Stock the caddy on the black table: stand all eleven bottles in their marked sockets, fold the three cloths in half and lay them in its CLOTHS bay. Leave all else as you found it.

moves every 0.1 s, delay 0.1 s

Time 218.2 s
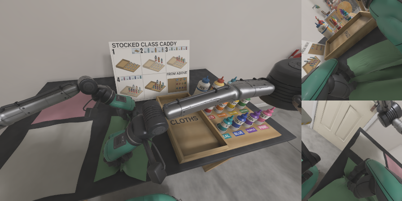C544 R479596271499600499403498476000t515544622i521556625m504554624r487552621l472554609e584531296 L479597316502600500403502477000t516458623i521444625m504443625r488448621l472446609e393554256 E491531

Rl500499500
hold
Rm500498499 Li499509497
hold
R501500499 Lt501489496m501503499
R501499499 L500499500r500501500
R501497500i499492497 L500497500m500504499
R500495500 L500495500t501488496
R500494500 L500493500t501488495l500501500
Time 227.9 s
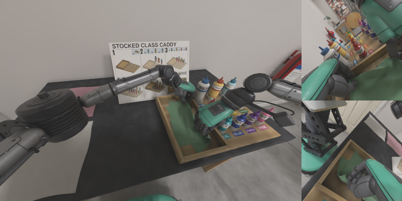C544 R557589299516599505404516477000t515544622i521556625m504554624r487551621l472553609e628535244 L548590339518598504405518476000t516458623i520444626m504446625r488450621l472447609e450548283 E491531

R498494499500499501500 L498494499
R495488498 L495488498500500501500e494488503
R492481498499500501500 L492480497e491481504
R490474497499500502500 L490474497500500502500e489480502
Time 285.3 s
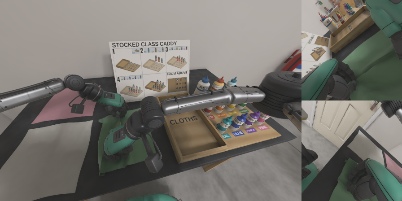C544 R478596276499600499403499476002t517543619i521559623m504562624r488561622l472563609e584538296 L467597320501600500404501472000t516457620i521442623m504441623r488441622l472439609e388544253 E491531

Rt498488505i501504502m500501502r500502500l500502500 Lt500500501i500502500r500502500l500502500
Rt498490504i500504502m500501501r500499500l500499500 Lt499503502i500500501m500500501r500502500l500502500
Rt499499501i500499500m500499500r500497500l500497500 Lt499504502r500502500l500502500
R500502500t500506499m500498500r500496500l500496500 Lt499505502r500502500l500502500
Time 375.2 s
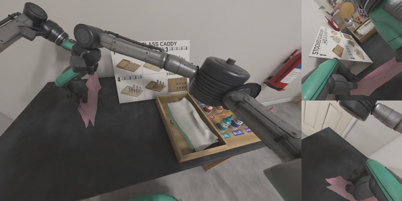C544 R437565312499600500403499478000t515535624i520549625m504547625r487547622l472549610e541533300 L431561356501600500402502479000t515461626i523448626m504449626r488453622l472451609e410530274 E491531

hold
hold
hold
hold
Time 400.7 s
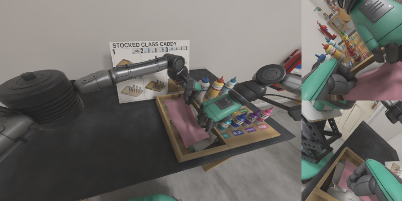C544 R555582297504600501403504476000t513544624i520550626m504549625r487547622l472549610e629532242 L547582332504600500403503476000t514456624i522450626m503452625r487453622l472451609e450536284 E491531

R492486497t503509497i500494498m501498499r500504500l500504500 L492486497t501501501i499500500m501497500r500496500l500496500
R493488497t502504499i500497499m501500500 L492488497t500502500i499499500
R495493498t501501499i501499499m500501500 L495492498m500498500
Rt501501499i500499499 Lt500498499i500501500
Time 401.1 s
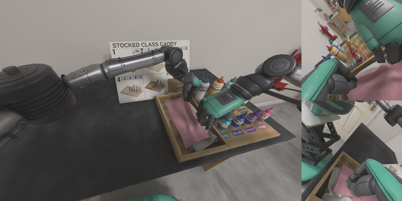C544 R552576296504600502403504476000t514543624i521550626m504549625r487550622l472552610e629532243 L544576331504600500403504476000t514458625i522449626m504450626r487450622l473448609e446534284 E491531

Rt501502499 Lt501496499i500501500m500501500
Rt501504499m500499500
Lm500501499
Lm500501499
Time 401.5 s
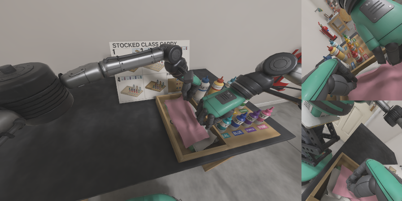C544 R552575296504600501403504476000t514540624i521549625m504550625r487551622l472553610e628532243 L543576331504600500403503476000t514459624i522449626m504450626r487449622l472447609e446533284 E491531

Ri501501500
hold
Rt501503499
Ri500502500
hold
Lt501496499
hold
hold
hold
hold
hold
Lt501497499
hold
hold
hold
Ri501502500
hold
hold
Lt501496499
hold
Rt500503498
hold
Ri500502500 Lt501497499
hold
hold
hold
hold
Rt501504499
hold
hold
hold
hold
hold
hold
Lt501496499
hold
hold
Lt501497499
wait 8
Lt501496499
hold
hold
Lt501497499
hold
hold
hold
hold
hold
hold
hold
Rt500503499 Lt501496499i499502499
hold
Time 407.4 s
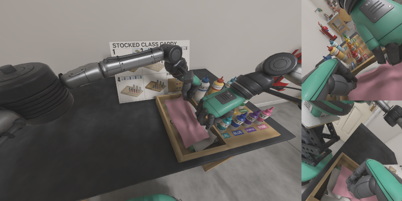C544 R552575296504600501403504476000t513540623i522549625m504549625r487551622l472553610e628532243 L543576331504600500403503476000t514458624i521449626m504450625r487449622l472447609e446533284 E491531

hold
Lt501496499i501500500
hold
Lt501497499
Lt501498499i500499500
hold
Lt501497499
Lt501496499i500499500
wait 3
Lt501497499
hold
hold
Lt501496499
hold
hold
Lt501497499
Rt501504499
hold
hold
Lt501496499
hold
hold
Lt501497499i501498500
hold
hold
Li500498500
Lt501496499
hold
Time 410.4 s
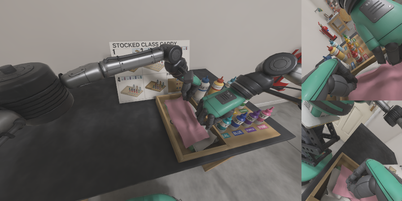C544 R552575296504600501403504476000t514541623i522549625m504549625r487551622l472553610e628532243 L543576331504600500403503476000t513460624i522451625m504450625r487449622l472447609e446533284 E491531

hold
Lt501497499
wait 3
R496494498i501504501 L496495498i501496501
R491488496500500501500t500493501i502512503m500509502r499509502l498508502 L490489496501500501500t500506501i501488503m500491502r499491503l498491502
R485481493499500502500t500471504i502534504m499533505r499528505l496528502 L484482494t500530503i503467504m499473505r499472505l496470502
R481477492499501502500t500455501i500551499m500551501r500548500l498539497 L479478493500500501500t501546501i502451500m500454502r498451500l498458496
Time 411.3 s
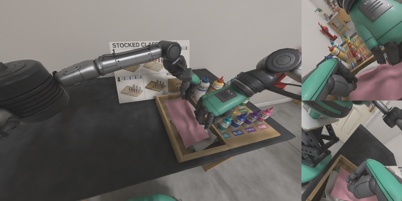C544 R549572295503600501403503476004t514537624i523556627m504556627r487557624l471559611e628532244 L541573330503600501403503476003t513463625i522445627m504444627r487443624l471441611e444532284 E491531

R479478492499501502500t501456497i500539497m500539498r501539498l501533493 L476478493499500502500t501544497i500454496m501457498r501460498l502464492
R479481492499500502500i498522496l503519493 L475480492499501502500i498471494m501474496l502483494e479487496
R479484491500500502500i499512496m500510497r501511497l503510496 L474484492i498487496m500488497r502490497l502490495
R479487491l502507497 L473487492500500501500
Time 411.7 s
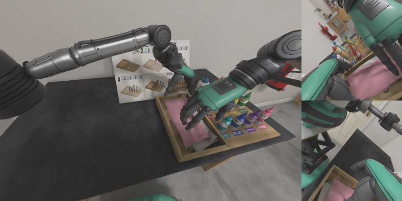C544 R540563291500600500403500476096t514489623i522601626m504601626r487602623l471596607e627534249 L530564326501600501403501477096t514511623i522397625m504397626r487398623l471401605e435528283 E491531

R479489492i499504499l500507496e495500517 L472488491
R479489492 L471488491
R480489492t501501500i499500500 L471490491t501499500i500497499
R480490492 L470490491e476496490
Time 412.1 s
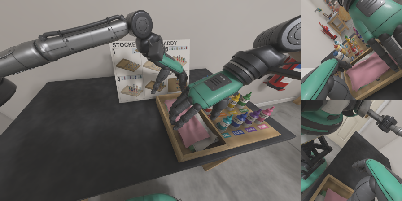C544 R532558287500600500403500477096t514487623i521607624m503606625r488607621l472602604e625534256 L518558323500600501403501477096t514513623i522397625m504394625r488394622l472396602e423526280 E491531

R480491492 L470490491e475496488
R480491491 L470490491e475498487
R481492491 L469492491e475499486
R481493492 L468493491
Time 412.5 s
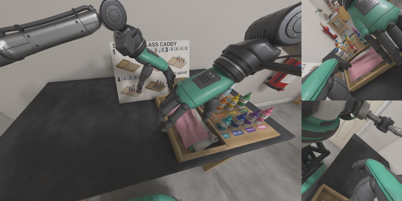C544 R523554284500600500403500477096t515488623i521606624m503606625r488607621l472602603e621534264 L505555319500600501403501477096t515512623i522394624m504394625r488394622l472396602e412525275 E491531

R481494493 L468493491
R481493492 L467493490
R482494492 L466494490
R482495492 L466495490
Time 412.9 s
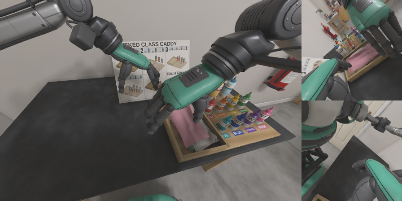C544 R515551280500600500403500477096t515488623i521606624m503606625r488607621l472603603e615533272 L491552315500600501403501477096t515512623i522394624m504394625r488394622l472396602e401526267 E491531

R482496493 L465496490
R482497493 L465496490e479500477
R484498493 L467498491
R487498494 L471498492
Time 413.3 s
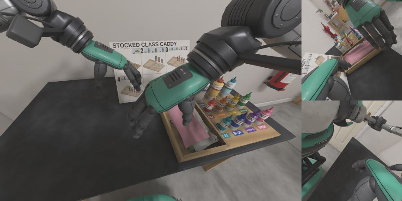C544 R508550277500600500403500477096t515488623i521606624m503606625r488607621l472603603e609533279 L476550310500600501403501477096t515512623i522394624m504394625r488394622l472396602e391528258 E491531

R491499496 L479499494
R494500498 L488500496
R498500499 L495500498
hold
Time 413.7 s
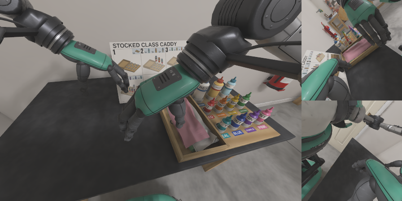C544 R504550275500600500403500477096t515488623i521606624m503606625r488607621l472603603e605532283 L468550308500600501403500477096t515512623i522394624m504394625r488394622l472396602e386529251 E491531

hold
L500500500
hold
hold
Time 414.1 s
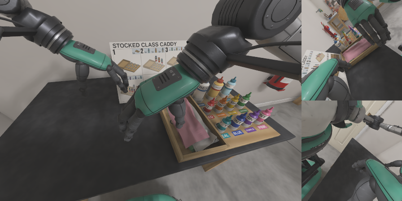C544 R504550275500600500403500477096t515488623i521606624m503606625r488607621l472603603e605532283 L468550308500600501403500477096t515512623i522394624m504394625r488394622l472396602e386529251 E491531

hold
hold
hold
hold
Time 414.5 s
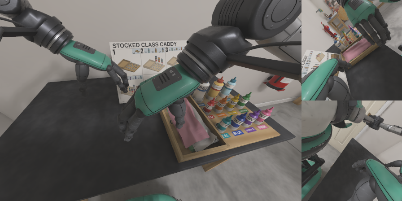C544 R504550275500600500403500476096t515488623i521606624m503606625r488607621l472603603e605532283 L468550308500600501403500477096t515512623i522394624m504394625r488394622l472396602e386529251 E491531

hold
hold
hold
hold
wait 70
done
